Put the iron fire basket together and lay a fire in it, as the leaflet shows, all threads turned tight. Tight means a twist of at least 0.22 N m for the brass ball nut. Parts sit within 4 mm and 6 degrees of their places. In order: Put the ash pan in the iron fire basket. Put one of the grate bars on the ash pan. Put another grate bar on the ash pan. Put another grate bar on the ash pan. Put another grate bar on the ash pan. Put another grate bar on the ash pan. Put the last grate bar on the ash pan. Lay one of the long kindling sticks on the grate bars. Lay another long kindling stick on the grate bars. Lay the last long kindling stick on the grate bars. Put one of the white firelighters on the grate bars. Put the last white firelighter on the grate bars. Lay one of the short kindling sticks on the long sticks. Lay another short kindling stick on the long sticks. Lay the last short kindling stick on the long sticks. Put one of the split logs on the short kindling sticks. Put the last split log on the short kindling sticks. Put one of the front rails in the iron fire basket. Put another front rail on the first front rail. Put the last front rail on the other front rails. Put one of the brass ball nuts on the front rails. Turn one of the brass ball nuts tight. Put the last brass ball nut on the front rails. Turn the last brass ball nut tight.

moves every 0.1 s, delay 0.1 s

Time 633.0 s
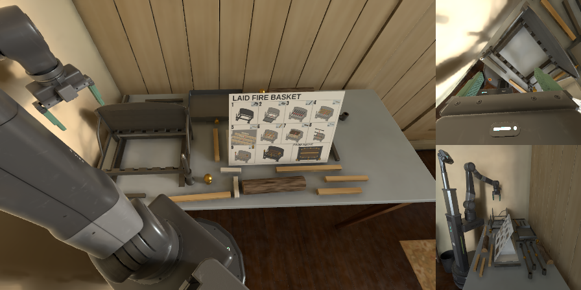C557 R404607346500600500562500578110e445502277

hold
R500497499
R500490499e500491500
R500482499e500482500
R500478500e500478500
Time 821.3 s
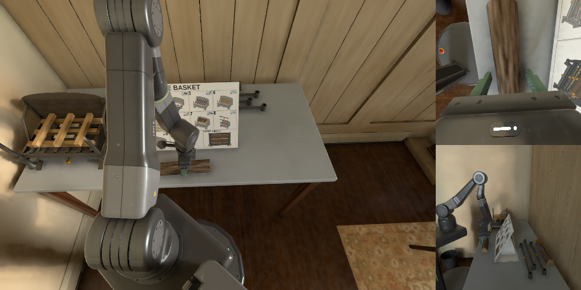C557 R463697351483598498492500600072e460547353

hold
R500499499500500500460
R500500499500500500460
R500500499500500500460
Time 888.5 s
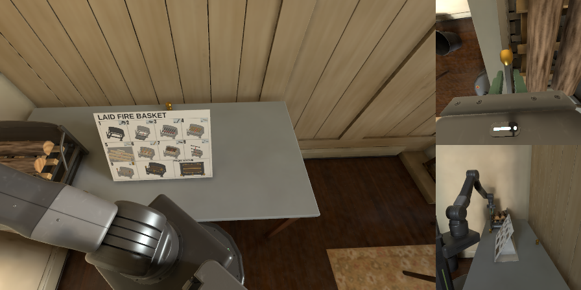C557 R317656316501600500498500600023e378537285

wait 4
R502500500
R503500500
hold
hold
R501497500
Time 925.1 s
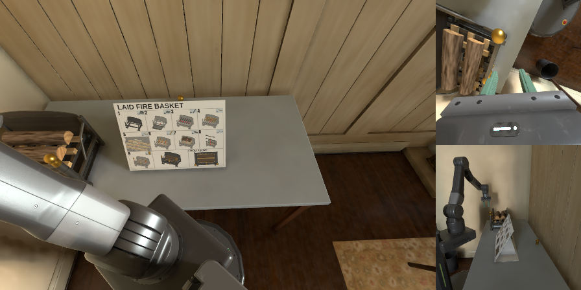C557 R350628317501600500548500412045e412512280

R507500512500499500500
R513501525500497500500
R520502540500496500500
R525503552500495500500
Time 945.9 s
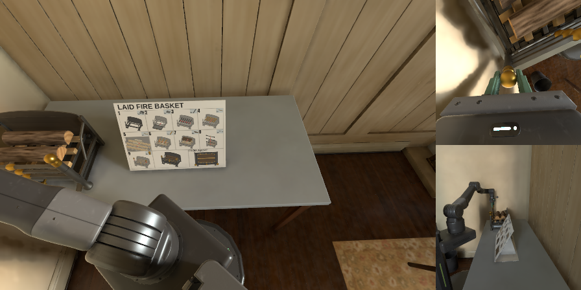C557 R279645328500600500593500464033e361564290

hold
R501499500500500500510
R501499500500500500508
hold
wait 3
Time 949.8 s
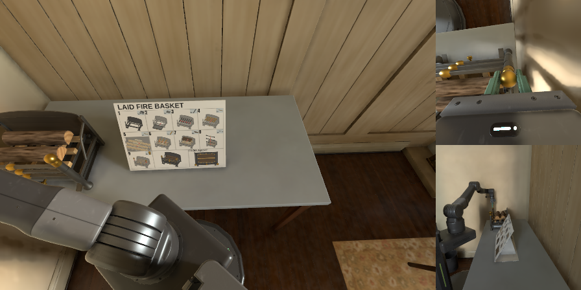C557 R279645328499600500402499519033e361564290

R502500500500556500500
R502500500500556500500
R502500500500556500500
R502500500500556500500
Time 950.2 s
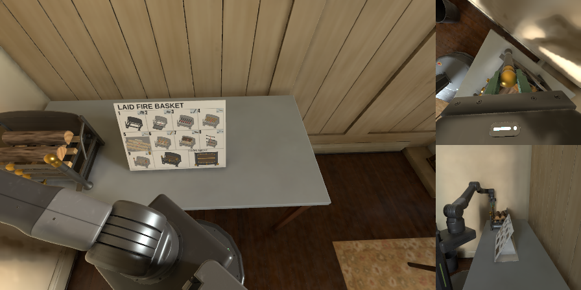C557 R279645328500600500448500585033e361564290

R503500500500556501500
R503500500500556501500
R503500499500556500500
R503500499500556500500
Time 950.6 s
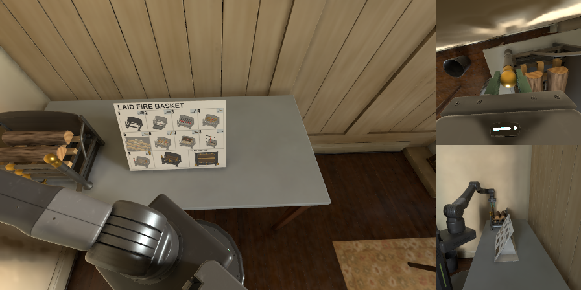C557 R279645328499600500528500596033e362564290

R503500499499555500500
R503500499499555500500
R503500499499556500500
R502500498499556500500
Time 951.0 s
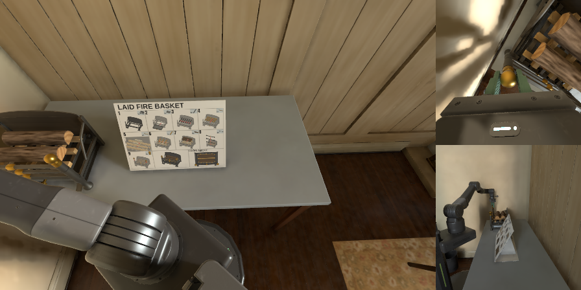C557 R279645328499600501590500545033e362564290

R502500498499556500500
R502500498499556501500
R502500498500545501500
R502500498500523501500
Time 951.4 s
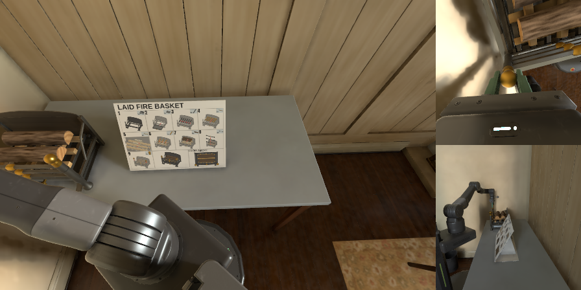C557 R279646328500600500595500469033e361564290

hold
hold
R502499500500500500500
hold
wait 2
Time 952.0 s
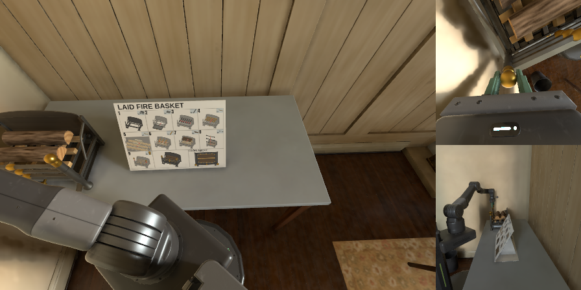C557 R279646328500600500593500463033e361564290

R502499500500500500500
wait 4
R502499500500500500510
R502499500500500500508
hold
hold
R501499500500487501500
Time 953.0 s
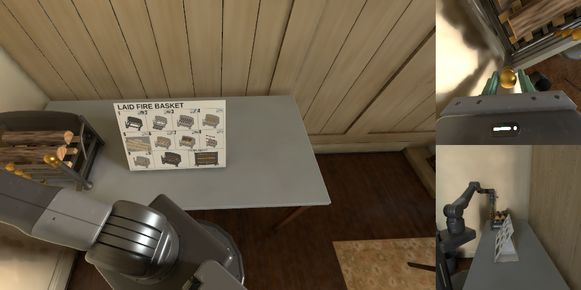C557 R280646328500600500593500463041e361564290

R501499499500465501500
R501499499500450500500
R501499499500445499500
R501500500500444500500
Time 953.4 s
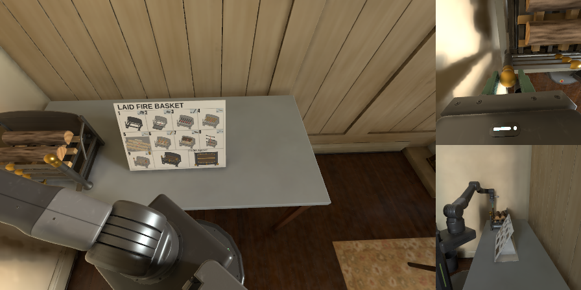C557 R279646328500600500596500526041e361564290

R502499500500444500500
R502498500500444500500
R502499500500444500500
R501500500500445500500
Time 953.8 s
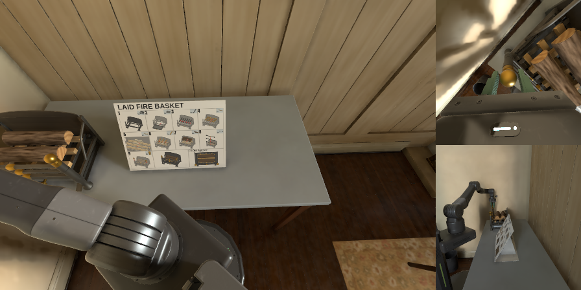C557 R279646328499600500545500589041e362563290

R501499500500445500500
R502499500500444500500
R502499500500444500500
R501499500500445500500
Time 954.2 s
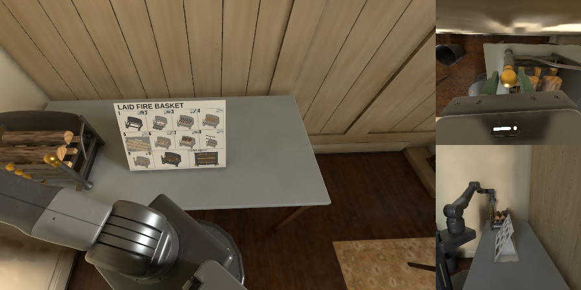C557 R279646328499600500465500594041e361564290

R501499500501445500500
R501498500501444500500
R502498500500444500500
R502499500500444500500
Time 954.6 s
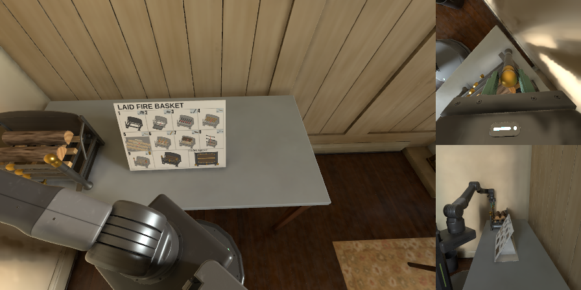C557 R279646328500600500408500538041e361564290

R501499501500444500500
R501499500500444500500
R502499500500445500500
R502499500500457500460
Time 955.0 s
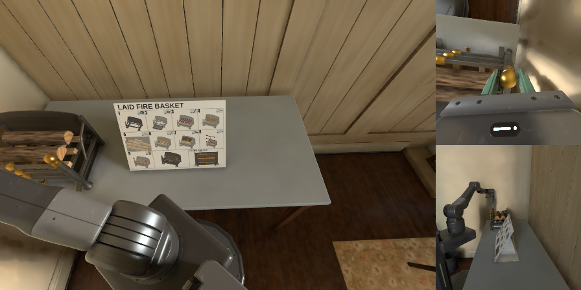C557 R279646328500600500409500458041e361564290

R501499500500479500500
hold
hold
R501498500500500501500
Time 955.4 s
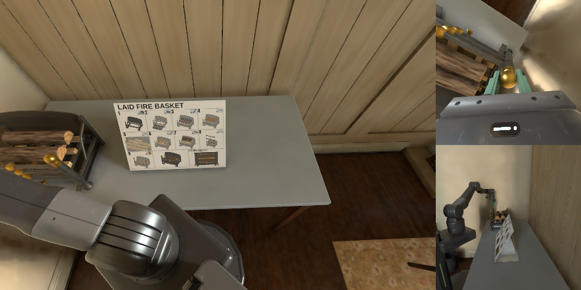C557 R279646328500600500419500442033e361564290

hold
R501498500500512501500
R501498500500534501500
R501498500500550501500
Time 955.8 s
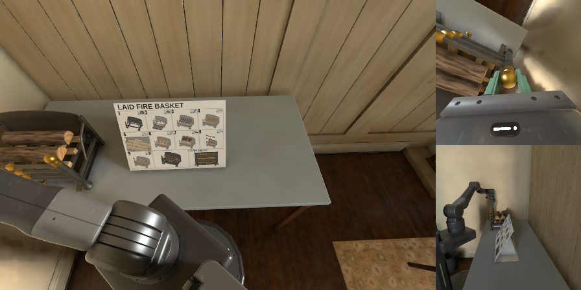C557 R279646328500600500408500461033e361564290

R502498500500555501500
R502498500500556501500
R502498500500556501500
R502498500500556501500
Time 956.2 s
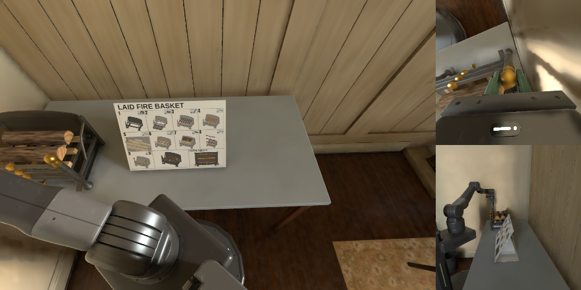C557 R280646328500600500409500541033e361564290

R502498500500556501500
R502498500500556501500
R502498500500555501500
R502498500501555501500
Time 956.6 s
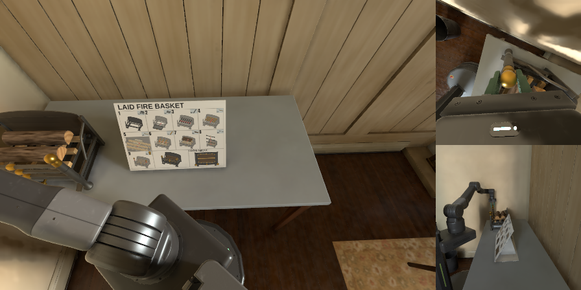C557 R279646328500600499469500595033e362564290

R502498500501556500500
R503498500501556500500
R503498500500556500500
R503498500500556500500
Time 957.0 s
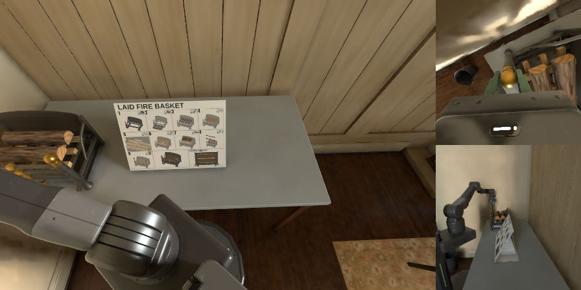C557 R279646328499600500549501587033e362564290

R503498499500556500500
R502498499500556500500
R502498499500555500500
R502498499500555500500
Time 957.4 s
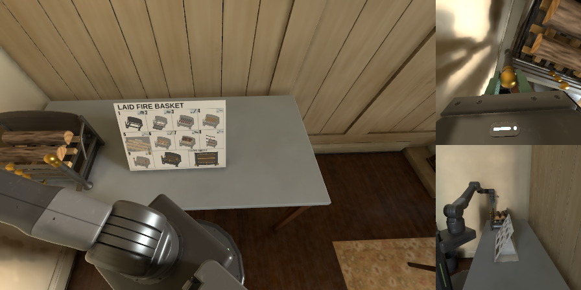C557 R279646328499600500597501523033e362564290

R502498499500556500500
R502498499500544500500
R502498499500521500500
hold
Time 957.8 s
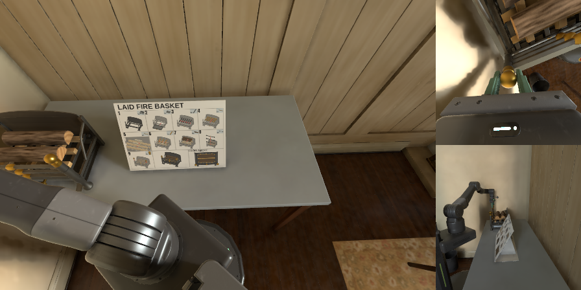C557 R279646328499600500593501464033e361564290

hold
R502498499500500500510
R502498499500500500508
hold
hold
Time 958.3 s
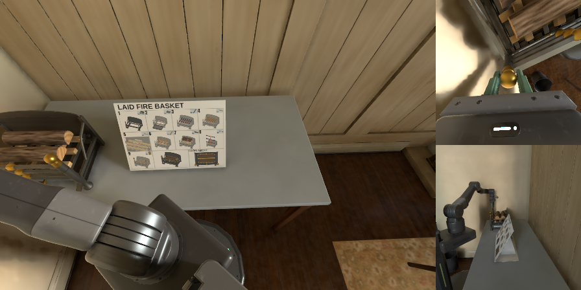C557 R279646328499600500593501464043e361564290

R502500500500496500500
R501500500500477500500
R501499500500456500500
R502499500500446500500
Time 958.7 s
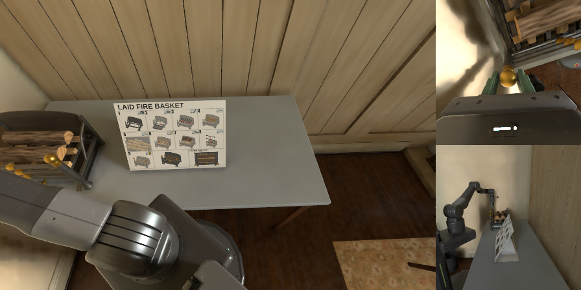C557 R279646328499600500600501496041e361564290

R502499500500444500500
R502499501500444500500
R501499501500444500500
R501499500500445500500
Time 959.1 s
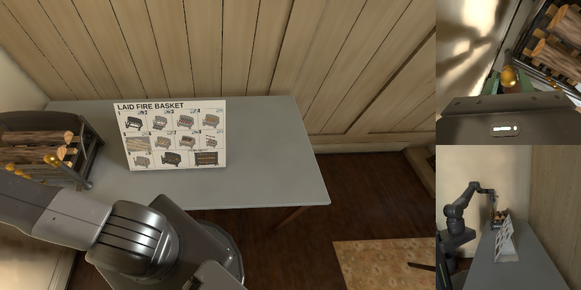C557 R279646328499600500570501571041e361564290

R502499500500445500500
R502499500500444500500
R502499500500444500500
R501499500500444500500
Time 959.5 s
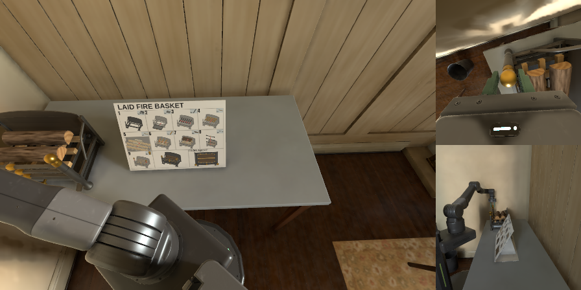C557 R279646328499600500495500600041e361564290

R501499500500444500500
R501499500501444500500
R502498500501444500500
R502498500500444500500
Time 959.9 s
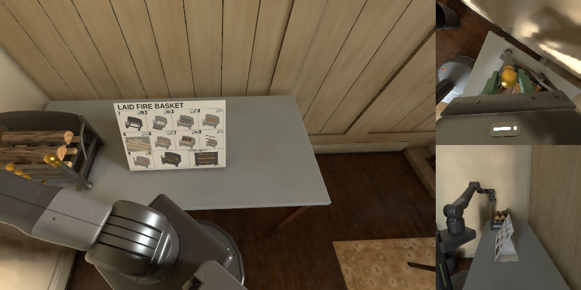C557 R279646328500600500423500564041e361564290

R501499500500445500500
R501500500500445500500
R501499500500448500460
R502498500500467500500
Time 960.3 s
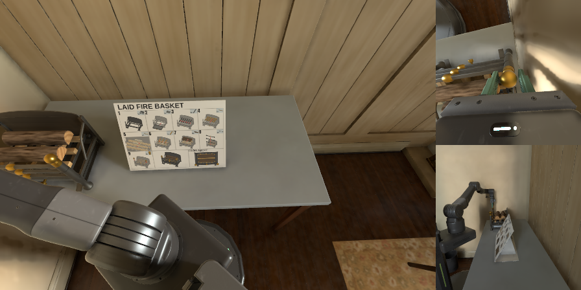C557 R279646328500600500401500489041e361564290

R502498500500488501500
hold
R501499501500500500500
hold
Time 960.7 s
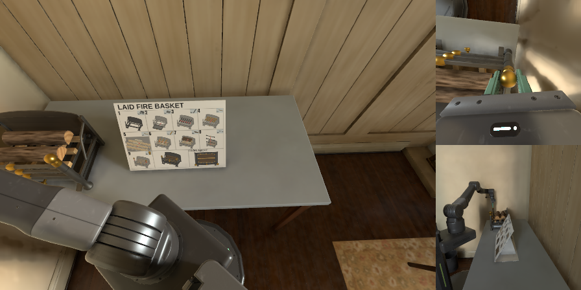C557 R279646328499600500402499478033e361564290

R502499501500504500500
R502500501500523500500
R502500501500544500500
R502500500500554500500
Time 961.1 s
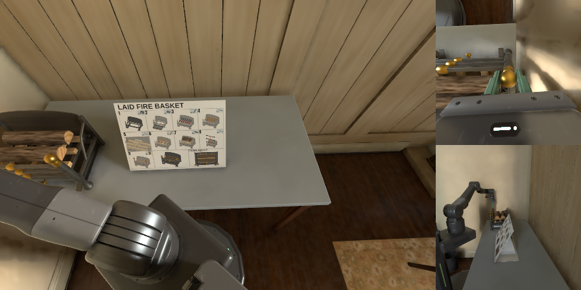C557 R279646328499600500401499510033e361564290

R502500500500555500500
R502500500500555500500
R502500500500556500500
R503500500500556500500
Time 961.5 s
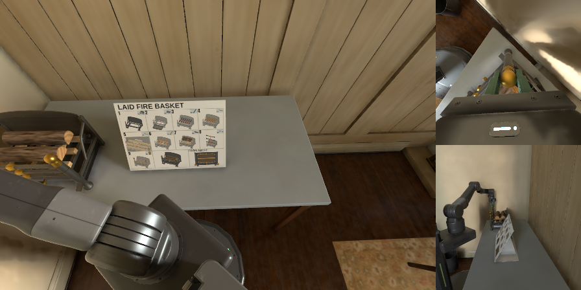C557 R279646328499600500439499580033e361564290

R503500500500556500500
R503500500500556500500
R503500500500555500500
R503500500500547500500
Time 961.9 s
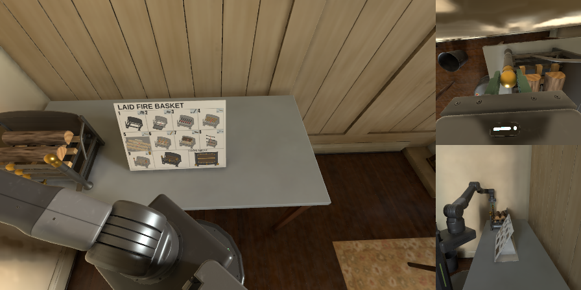C557 R279646328500600500517500599033e361564290

R503499499500538501500
R503499499500534501500
R503499499499533500500
R503499499499533500500
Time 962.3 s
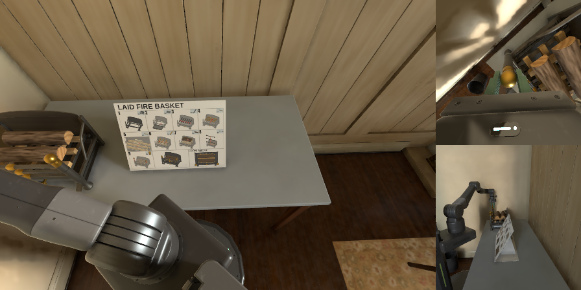C557 R279646328499600500564500577033e362564290

R503499499499534500500
R502499499500534500500
R501499500500534500500
R501499500500535500500
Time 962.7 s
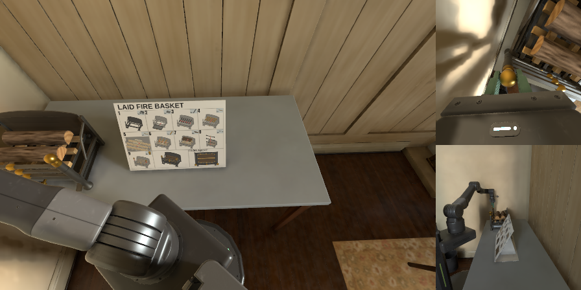C557 R279646328500600500592500539034e361564290

R501499501500533501500
R502499500500521501500
R502499500
hold
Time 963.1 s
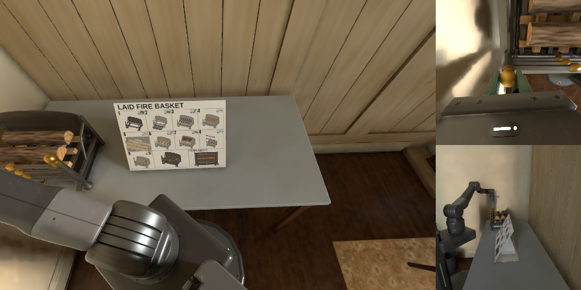C557 R279646328499600500600501510033e362564290

hold
R502499500500501500512
hold
hold
hold
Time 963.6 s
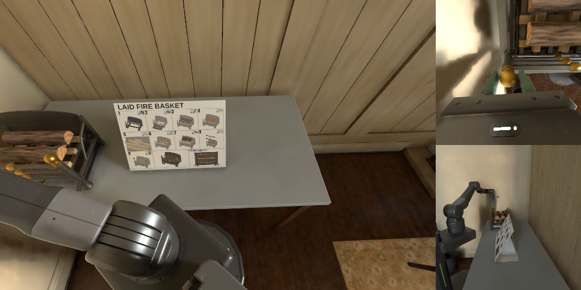C557 R279646328499600500600501509045e361563290

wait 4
R501499500
hold
hold
R501485500
R502469499
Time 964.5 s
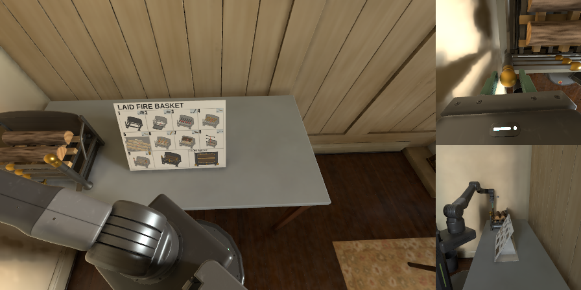C557 R279644328500600500600500509045e362563290

R505457498
R511455495500500500525
R522458488
R531464483
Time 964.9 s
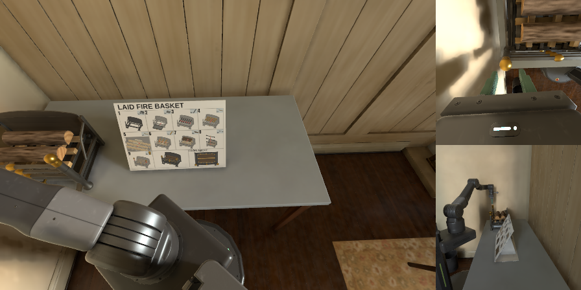C557 R284626325499600500600501509048e368551287

R531471483
R524479487
R513489493
hold
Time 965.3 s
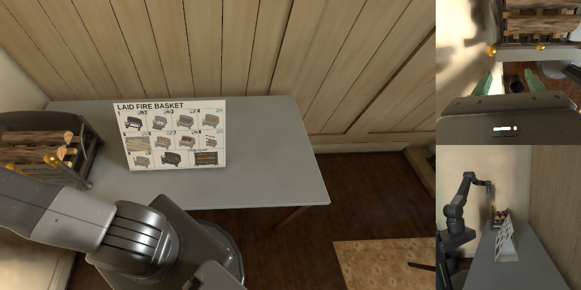C557 R293617320499600500600501509070e377538284

hold
hold
hold
hold
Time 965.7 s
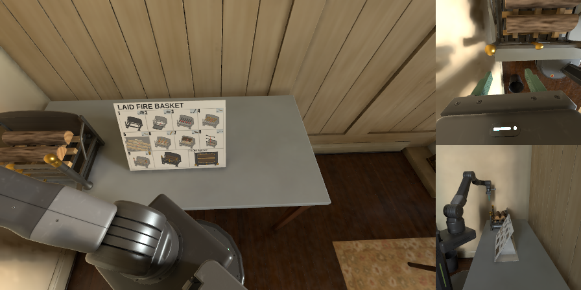C557 R293617319499600500600501509070e377538284

hold
hold
hold
hold
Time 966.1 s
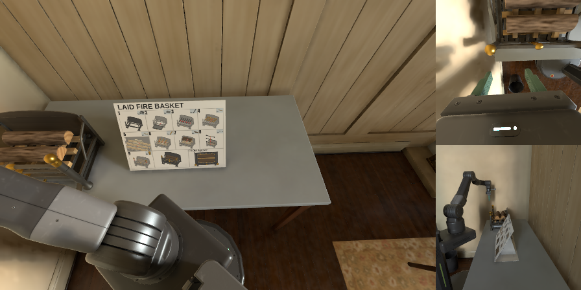C557 R293617319499600500600501509070e377538284

hold
hold
hold
hold
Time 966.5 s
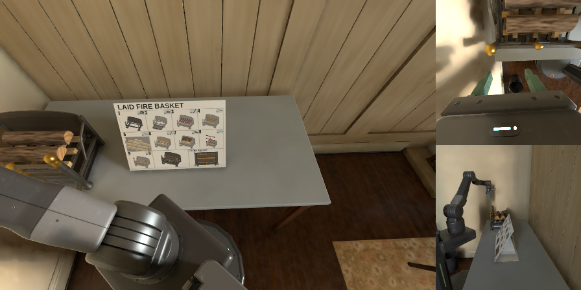C557 R293617319499600500600501509070e377538284

done
